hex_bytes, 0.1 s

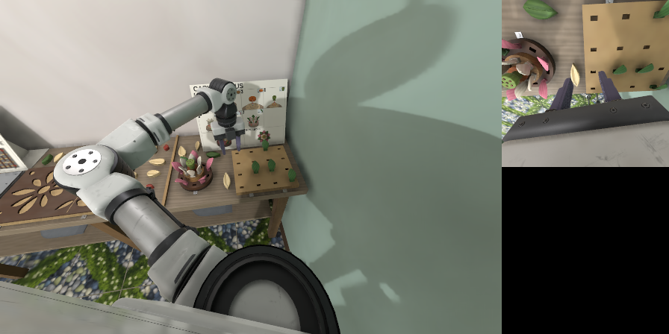R -78 454 482, 3 100 -5, 94 -1 33, 48. Base. Camera 1389, 0 76 65, 100 0 0

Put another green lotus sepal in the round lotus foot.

79593787F80A80E89B8F9800800800
